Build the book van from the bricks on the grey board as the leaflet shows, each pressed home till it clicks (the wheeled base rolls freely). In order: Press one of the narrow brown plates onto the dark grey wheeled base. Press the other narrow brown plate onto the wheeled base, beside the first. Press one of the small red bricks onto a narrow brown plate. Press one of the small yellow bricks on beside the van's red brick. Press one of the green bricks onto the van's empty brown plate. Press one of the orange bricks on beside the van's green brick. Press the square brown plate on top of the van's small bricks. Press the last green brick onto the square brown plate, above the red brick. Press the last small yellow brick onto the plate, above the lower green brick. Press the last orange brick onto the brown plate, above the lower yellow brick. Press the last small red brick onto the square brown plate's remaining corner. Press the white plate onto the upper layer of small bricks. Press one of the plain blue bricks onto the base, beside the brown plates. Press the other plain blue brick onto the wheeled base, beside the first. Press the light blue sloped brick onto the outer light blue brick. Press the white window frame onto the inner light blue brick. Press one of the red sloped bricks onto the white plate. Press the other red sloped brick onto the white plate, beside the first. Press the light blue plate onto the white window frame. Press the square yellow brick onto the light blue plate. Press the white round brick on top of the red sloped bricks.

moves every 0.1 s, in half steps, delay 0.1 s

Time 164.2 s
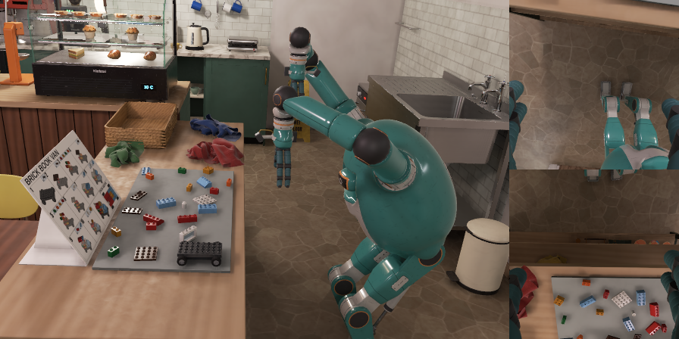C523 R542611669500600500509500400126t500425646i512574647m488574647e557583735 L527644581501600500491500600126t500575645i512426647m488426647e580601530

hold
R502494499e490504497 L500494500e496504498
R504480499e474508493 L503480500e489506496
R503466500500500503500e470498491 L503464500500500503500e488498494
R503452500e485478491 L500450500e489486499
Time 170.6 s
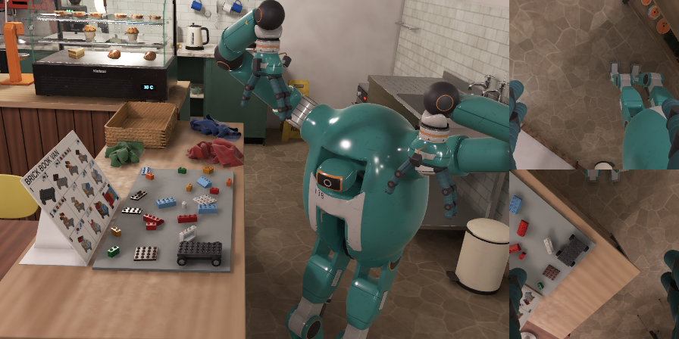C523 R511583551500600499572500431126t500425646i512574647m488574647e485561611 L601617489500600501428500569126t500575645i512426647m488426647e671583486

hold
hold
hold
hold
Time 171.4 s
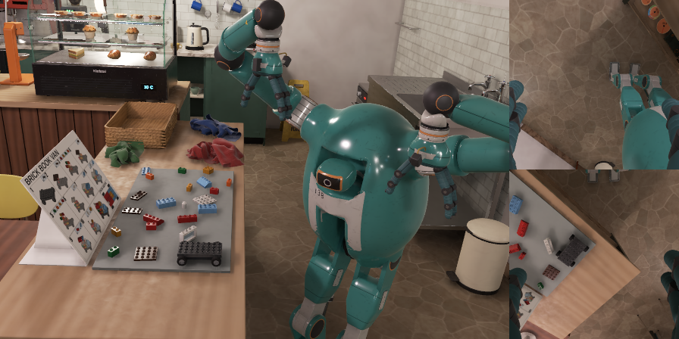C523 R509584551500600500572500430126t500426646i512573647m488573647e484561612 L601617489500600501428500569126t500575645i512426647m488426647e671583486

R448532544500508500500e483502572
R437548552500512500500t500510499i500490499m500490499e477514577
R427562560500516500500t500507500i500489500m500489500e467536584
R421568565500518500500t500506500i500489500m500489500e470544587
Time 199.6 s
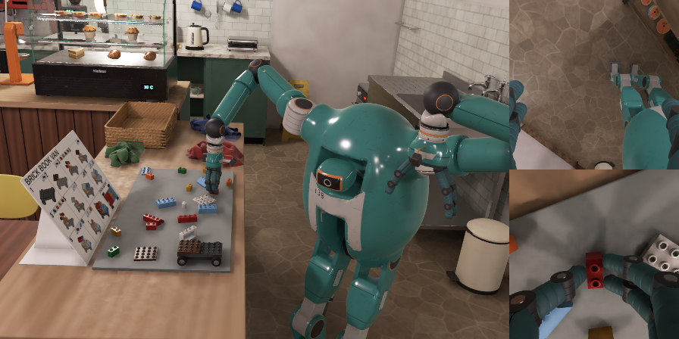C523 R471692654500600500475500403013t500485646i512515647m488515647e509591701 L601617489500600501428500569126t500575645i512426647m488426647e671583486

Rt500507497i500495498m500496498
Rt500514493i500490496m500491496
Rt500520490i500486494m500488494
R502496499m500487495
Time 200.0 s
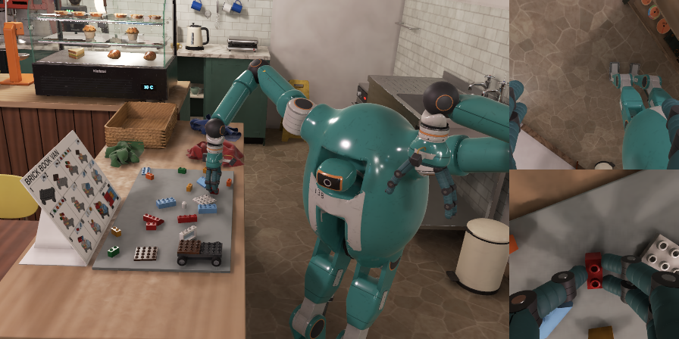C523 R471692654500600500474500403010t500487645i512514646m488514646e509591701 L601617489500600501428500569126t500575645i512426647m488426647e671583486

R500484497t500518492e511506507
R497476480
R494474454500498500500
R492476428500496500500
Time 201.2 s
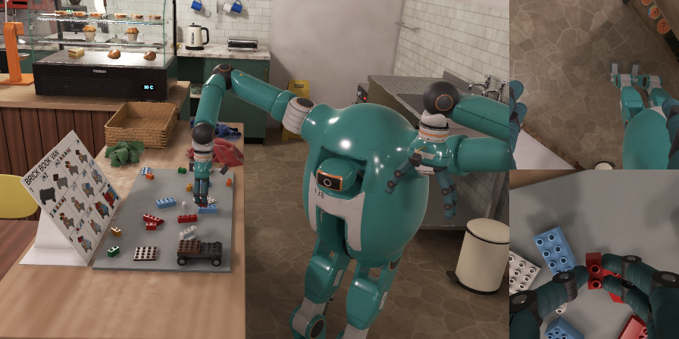C523 R464680598500600501487501401010t500487645i512514646m488514646e474591665 L601617489500600500428500569126t500575645i512426647m488426647e671583486

R482490377498488501500
R483492378498490501500
R483494378498490501500
R485496377500490500500e487506383
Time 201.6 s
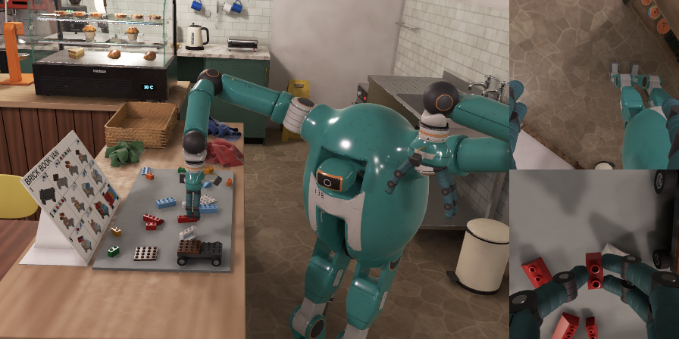C523 R460678570500600500496500400010t500487645i512514646m488514646e467592639 L601617489500600500428500569126t500575645i512426647m488426647e671583486

R484498376500492500500e497508380
R484498383498494501500e503516391
R486504401498494501500e508520407
R490510426
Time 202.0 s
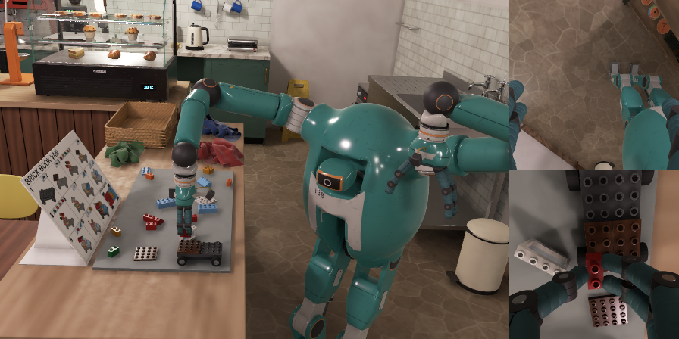C523 R457679545501600501501501400010t500487645i512514646m488514646e467596614 L601617489500600501428500569126t500575645i512426647m488426647e671583486

R492508451
R495510474498498501500
R497504490
hold
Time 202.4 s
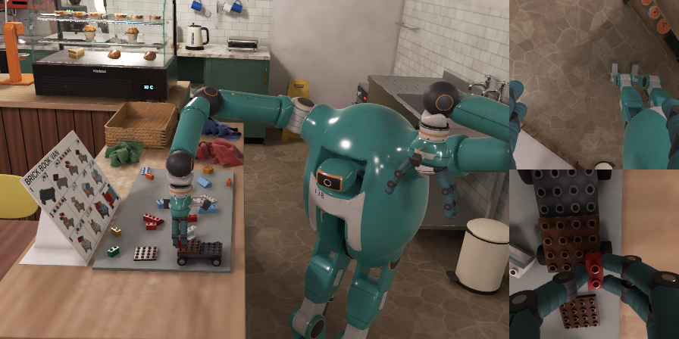C523 R456680538500600500502500400010t500487645i512514646m488514646e468598608 L601617489500600501428500569126t500575645i512426647m488426647e671583486

hold
R505504503493500501500
R509508505486500498500
R507508505
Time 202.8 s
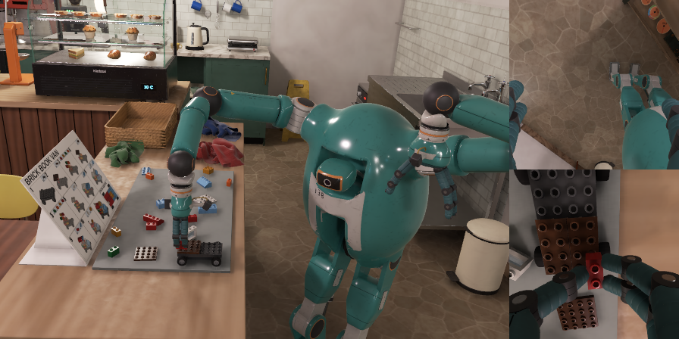C523 R457681538501600495502495400010t500487645i512514646m488514646e467598611 L601617489500600501428500569126t500575645i512426647m488426647e671583486

R501508502
R499508498
R500508500
R500508500
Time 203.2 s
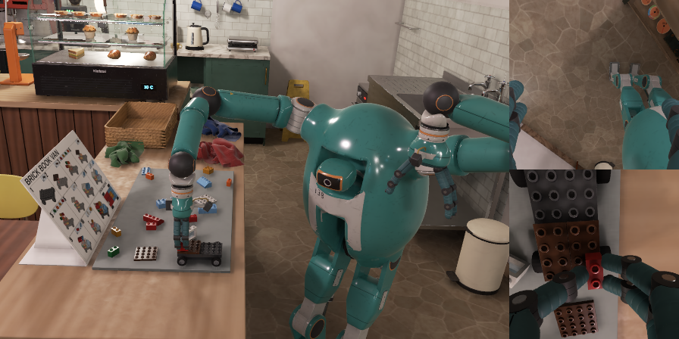C523 R457682538501600494502494400010t500487645i512514646m488514646e467599611 L601617489500600501428500569126t500575645i512426647m488426647e671583486

R500514500
R500516500
R500514500
hold
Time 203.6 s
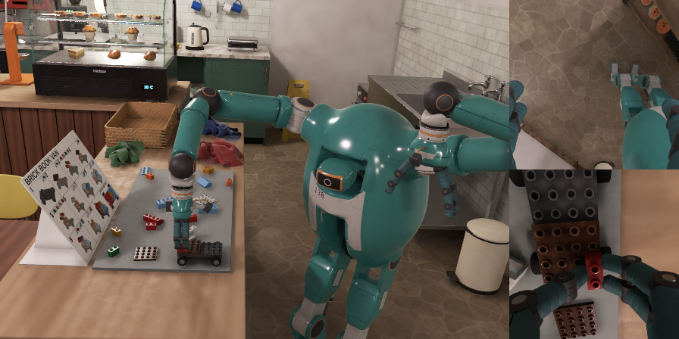C523 R457683538501600493502493400010t500487645i512514646m488514646e467600611 L601617489500600501428500569126t500575645i512426647m488426647e671583486

hold
R500506500t500509497i500493498m500493498
R500500500t500501500i500500501m500500501
R500496500t500499500i500501500m500501500
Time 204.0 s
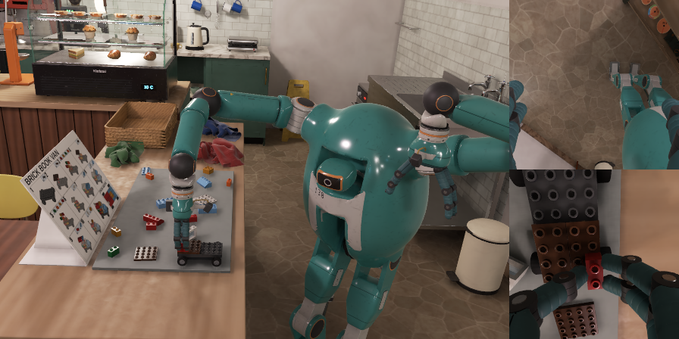C523 R457683538501600494502494400012t500486645i512515647m488515646e467599611 L601617489500600501428500569126t500575645i512426647m488426647e671583486

R500492500t500498500i500502500m500503500
R500474503500502500500t500497499i500503499m500504499
R499458511500504500500t500493500i500506500m500506500
R497456541500512500500i500505500m500504500
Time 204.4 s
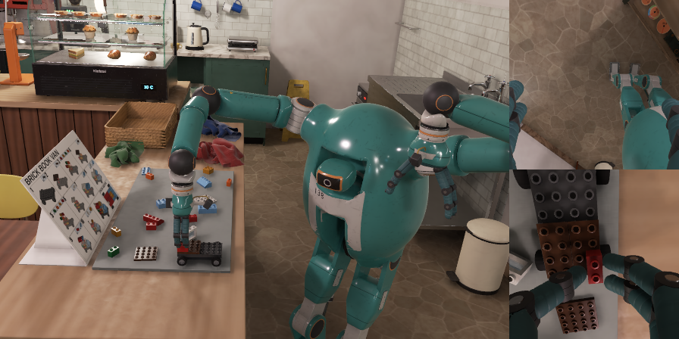C523 R457678539501600494501494400020t500482645i512518646m488519646e467597613 L601617489500600501428500569126t500575645i512426647m488426647e671583486

R494466576502522499500m500503500e497464574
R490478604502532499500t500498500
R490488620502540499500i500501500m500501500
R491496624502548499500
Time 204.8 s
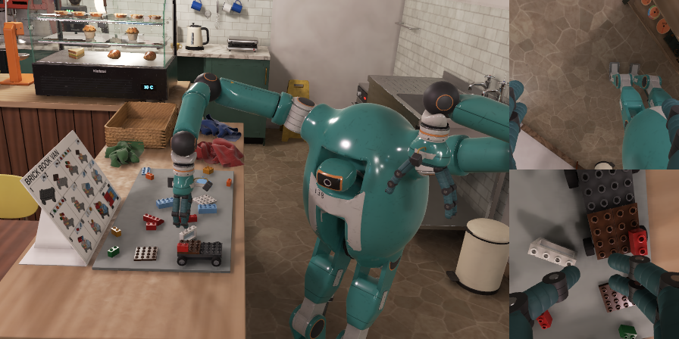C523 R455672560499600494478494403027t500478645i512521647m488522646e467590634 L601617489500600501428500569126t500575645i512426647m488426647e671583486

R491500624503554498500
R490504623503556498500
R490508623503560498500
R490510623503562498500
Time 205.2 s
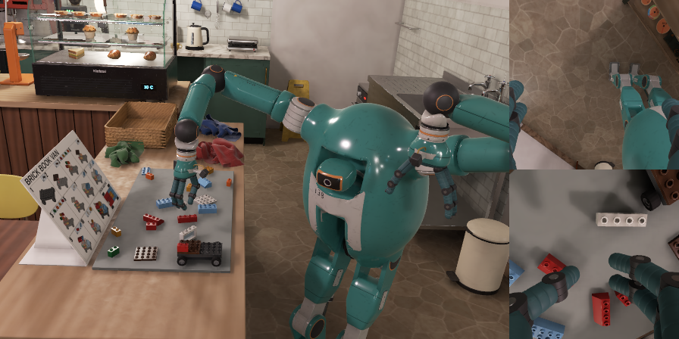C523 R453673588498600496439495421027t500477645i512522647m488522646e472590659 L601617489500600501428500569126t500575645i512426647m488426647e671583486

R490510623503564498500
R488510621503564498500
R488512621503562498500
R488514621503558498500
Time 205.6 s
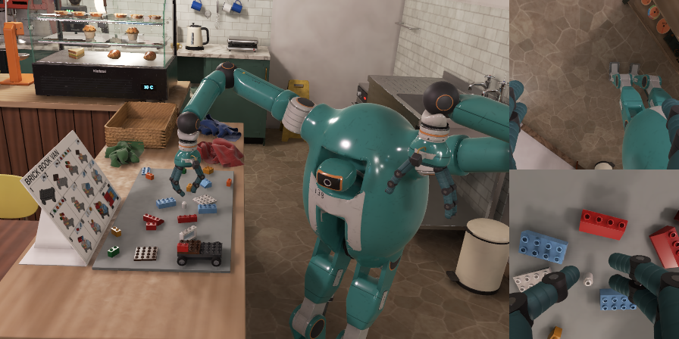C523 R451675612498600498411497454027t500477645i512522647m488522646e480591675 L601617489500600501428500569126t500575645i512426647m488426647e671583486

R488512621502554496500
R487512622500550497500e562510563
R487514620502546499500e562510556
R489514605502536499500e549508540
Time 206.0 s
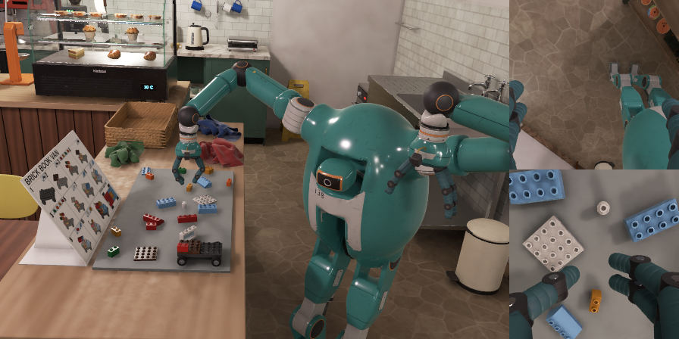C523 R448678643499600499400499497027t500477645i512522647m488522646e497592693 L601617489500600501428500569126t500575645i512426647m488426647e671583486

R491514589502524499500
R493508562500514500500
R497506541502508499500
R498502520
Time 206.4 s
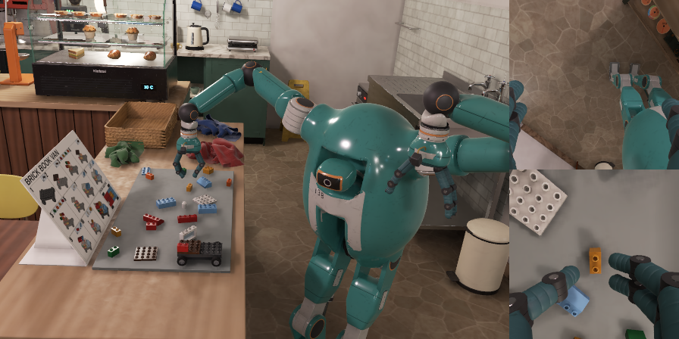C523 R447680658500600499401500511027t500477645i512522647m488522646e503593698 L601617489500600501428500569126t500575645i512426647m488426647e671583486

hold
R500500500501500502500
hold
hold
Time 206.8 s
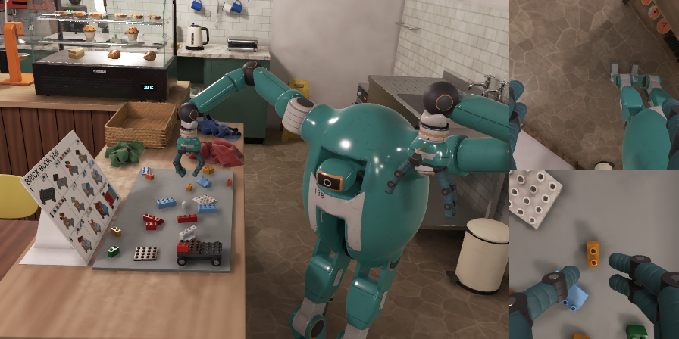C523 R447680659500600500401500511027t500477645i512522647m488522646e503593698 L601617489500600501428500569126t500575645i512426647m488426647e671583486

R499526498500502500500
R500550497
R502550499500502500500
R500540500
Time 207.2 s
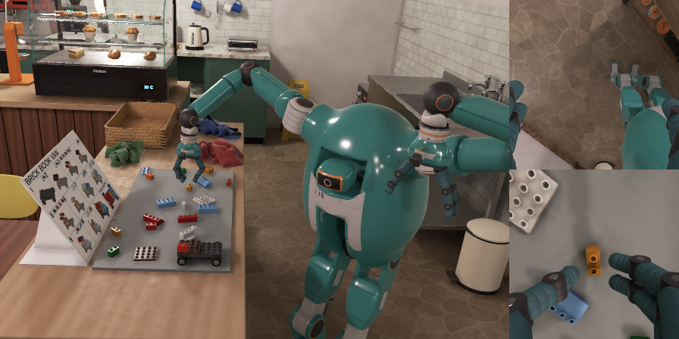C523 R447687658500600500401500512027t500477645i512522647m488522646e501593696 L601617489500600501428500569126t500575645i512426647m488426647e671583486

R500528500
R501518502
hold
R500502500
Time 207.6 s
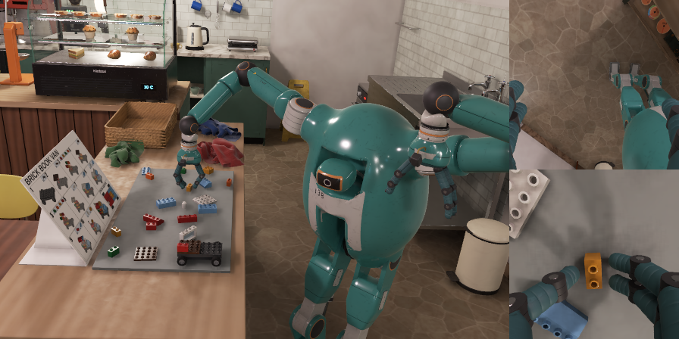C523 R447693659500600500401500513027t500477645i512522647m488522646e498593694 L601617489500600501428500569126t500575645i512426647m488426647e671583486

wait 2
Rt500504500i500495500m500496500
hold
Rt500504500i500495500m500496500
Rt500504500i500495500m500496500
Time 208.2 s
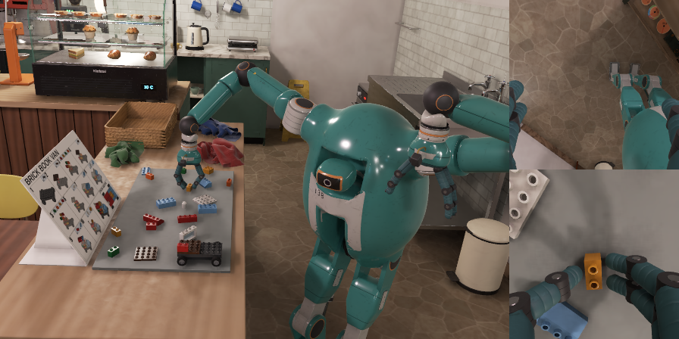C523 R447692659500600500401500513020t500481645i512517647m488518646e498593694 L601617489500600501428500569126t500575645i512426647m488426647e671583486

Rt500504500i500495500m500496500
Rt500504500i500495500m500496500
Rt500504500i500495500m500496500
Rt500502499i500497499m500498499
Rt500509496i500492496m500493497
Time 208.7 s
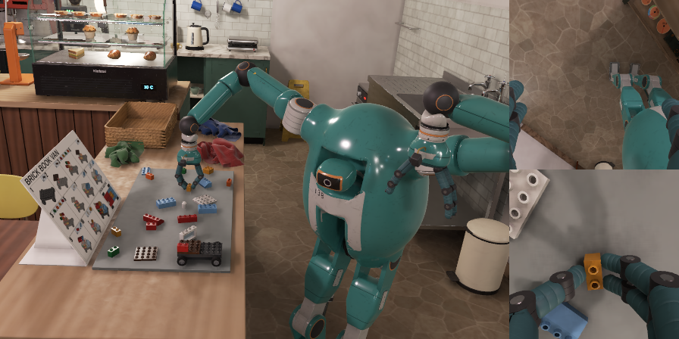C523 R447692659500600500401500513013t500484646i512514647m488515647e498593694 L601617489500600501428500569126t500575645i512426647m488426647e671583486

Rt500516492i500487494m500488495
R500494497t500519491i500486494m500487495
R501484494
R504476479500494500500t500517492m500487495
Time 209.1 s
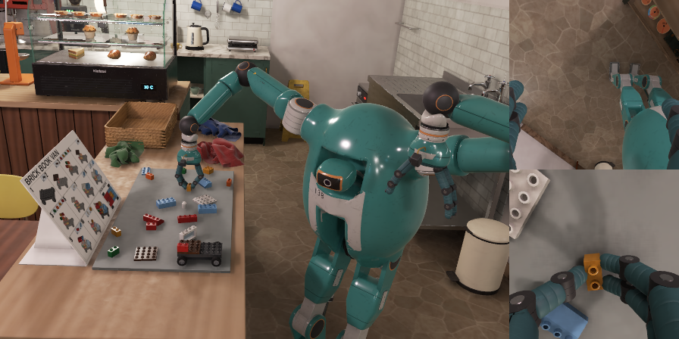C523 R447691658500600500401500513010t500486644i512512646m488514646e498592694 L601617489500600501428500569126t500575645i512426647m488426647e671583486

R510474451500488500500i500486494
R513476423502480499500
R516478401502468499500
R519480386499460498500
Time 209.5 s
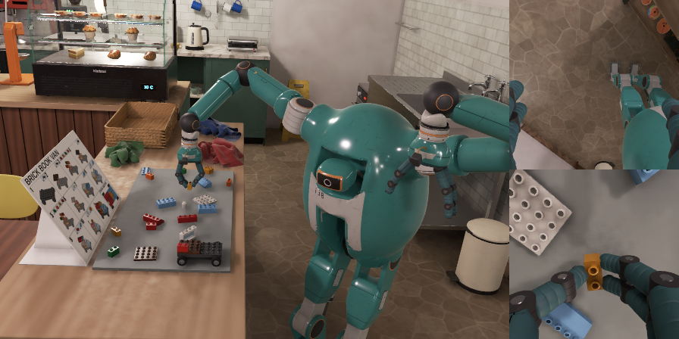C523 R449686645500600501400500500010t500486645i512512646m488514646e494592690 L601617489500600501428500569126t500575645i512426647m488426647e671583486

R520482377499452498500
R521484374500444500500
R521484374500438500500
R521486374498436501500e442490413 Le498500501
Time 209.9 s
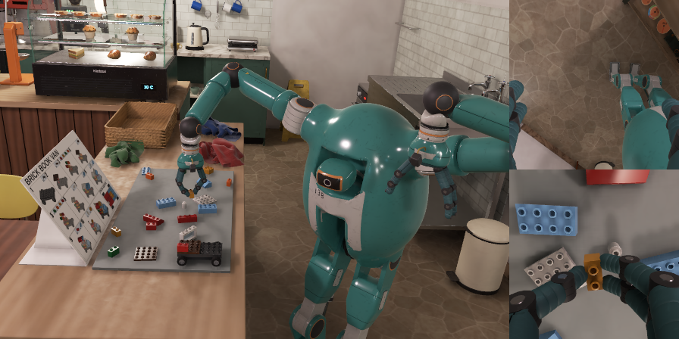C523 R453682618500600501408500462010t500486645i512512646m488514646e481592676 L601617489500600501428500569126t500575645i512426647m488426647e671583486

R522488376497436500500
R521486374500434500500
R521490374500434500500
R520488373498436501500e469494387
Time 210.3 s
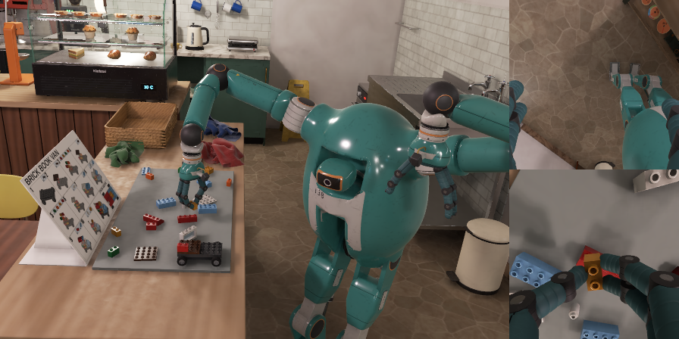C523 R458680593500600501433500426010t500486645i512512646m488514646e472590659 L601617489500600501428500569126t500575645i512426647m488426647e671583486

R521490374497440500500e478496385
R521490374500444500500e487502383
R521490374500448500500e494508383
R519488381498458501500
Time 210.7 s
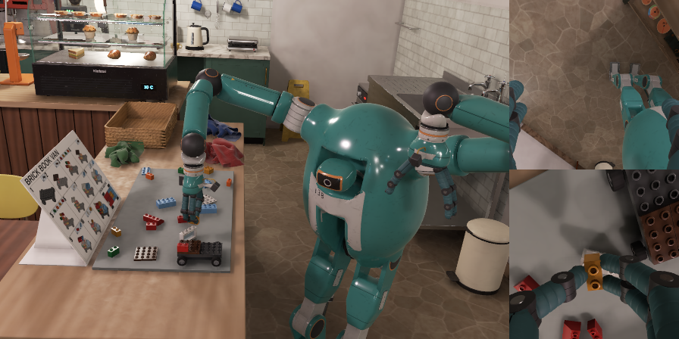C523 R463677561500600501479501402010t500486645i512512646m488514646e467590626 L601617489500600500428500569126t500575645i512426647m488426647e671583486

R517496398498468501500
R511494420498478501500
R509496447500488500500
R505498471497494500500
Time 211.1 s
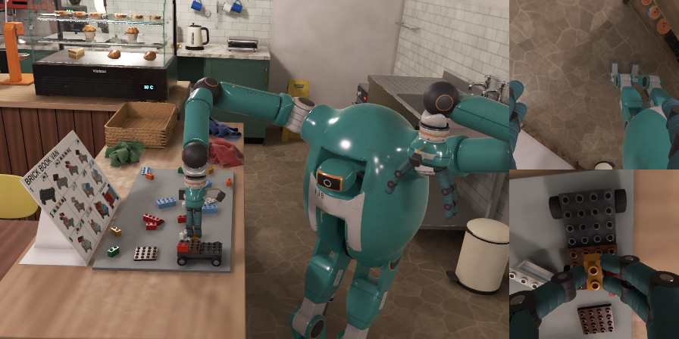C523 R466675541500600501501501400010t500486645i512512646m488514646e469593610 L601617489500600501428500569126t500575645i512426647m488426647e671584486

R501500489
hold
hold
hold
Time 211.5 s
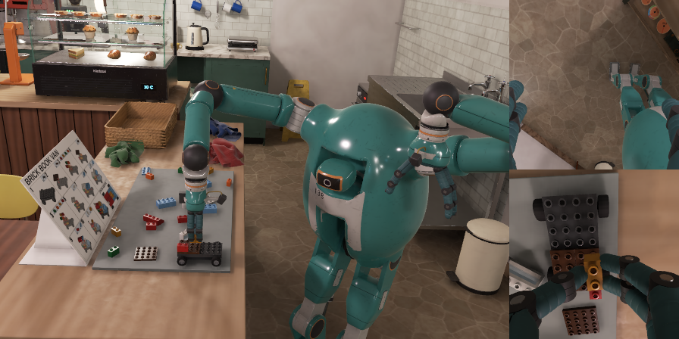C523 R467675538500600499502499400010t500486645i512512646m488514646e469593609 L601617489500600501428500569126t500575645i512426647m488426647e671584486

R496514501497506500500
R493528501494510499500
R496530501496506498500
R497522500e500506497
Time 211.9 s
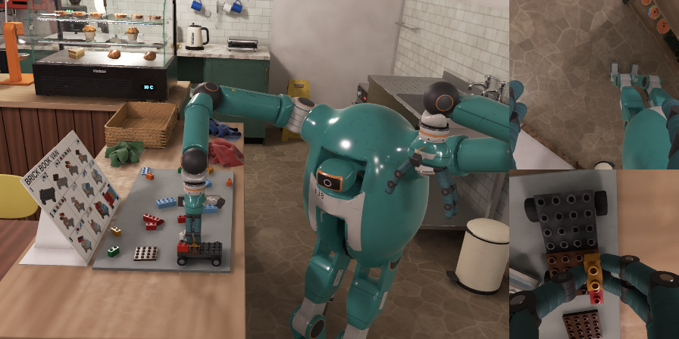C523 R466679538501600497498497400010t500486645i512512646m488514646e468595610 L601617489500600501428500569126t500575645i512426647m488426647e671584486

R499514498
R500508500
R500510503
R498508501
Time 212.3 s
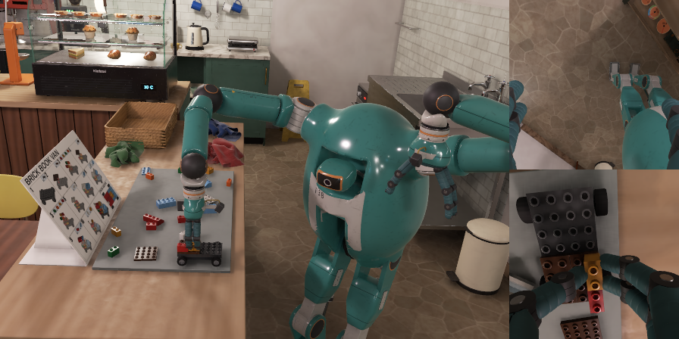C523 R466682538501600497498497400010t500486644i512512646m488514646e468596609 L601617489500600501428500569126t500575645i512426647m488426647e671583486

R500510500
R500514500
R500514500
R500512500
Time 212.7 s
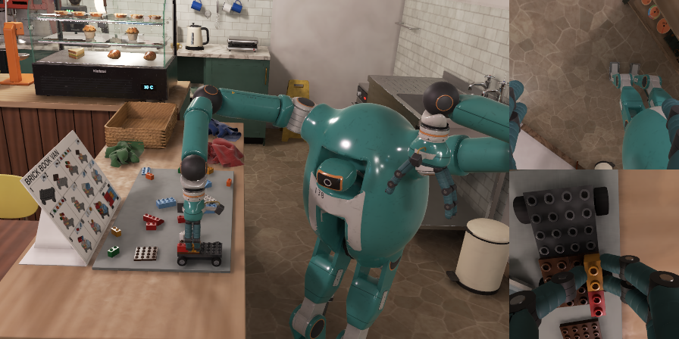C523 R465683538501600497498497400010t500486644i512512646m488514646e468597609 L601617489500600501428500569126t500575645i512426647m488426647e671583486

hold
R500512500
hold
hold
R498506501t500509497i500493498m500493498
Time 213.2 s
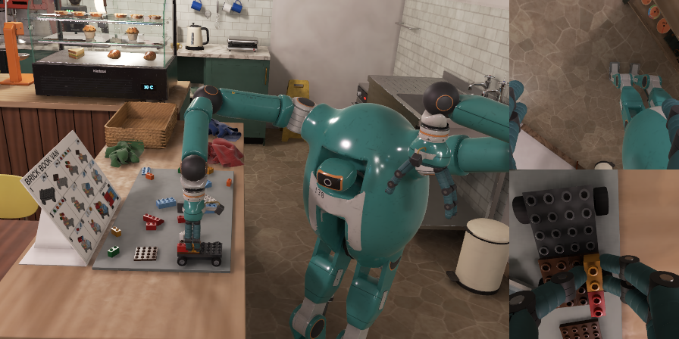C523 R466683538501600496498496400010t500486644i512512646m488513645e468597609 L601617489500600501428500569126t500575645i512426647m488426647e671583486

R498500501t500501500i500499500m500499500
R500496500t500498500i500501500m500501500
R501492502t500497500i500502500m500503500
R501474504t500497500i500503500m500504500
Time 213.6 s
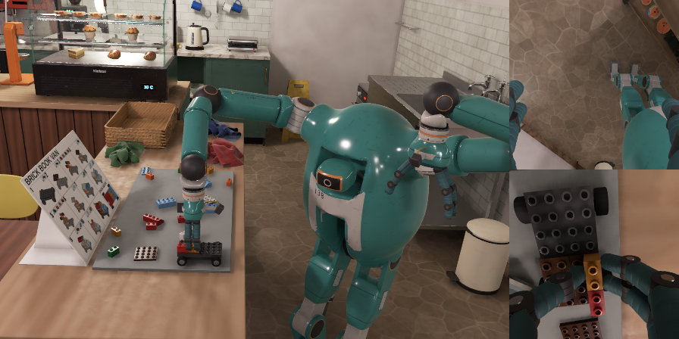C523 R466683538501600497498497400015t500483645i512514647m488515646e468597609 L601617489500600501428500569126t500575645i512426647m488426647e671584486

R497458512t500495500i500507500m500505500
R491458543500502500500i500507500m500504500
R485468578m500503500e494470576
R479478603500504500500t500498500m500502500e495472598
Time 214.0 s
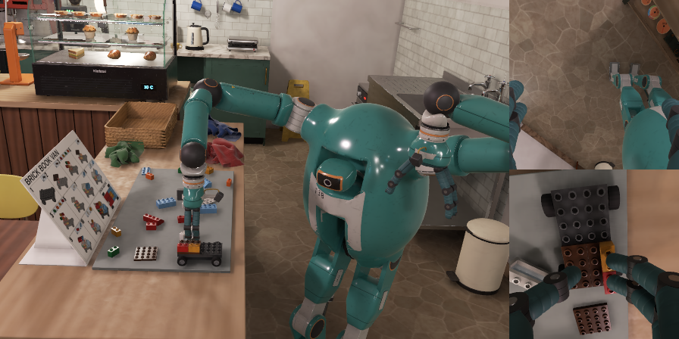C523 R464674547501600497497497400025t500478645i512521647m488520646e467591620 L601617489500600501428500569126t500575645i512426647m488426647e671583486

R477488617502504499500
R478494621502504499500
R477498623502506499500
R477500623502506499500t500500501
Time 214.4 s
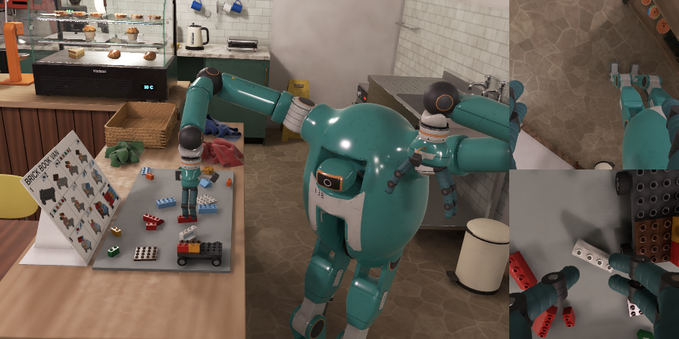C523 R458672574501600497493497400027t500477645i512522647m488521646e468589645 L601617489500600501428500569126t500575645i512426647m488426647e671583486

R477502623503506500500
R478504621503506500500
R477504620502506499500
R475504621502508499500
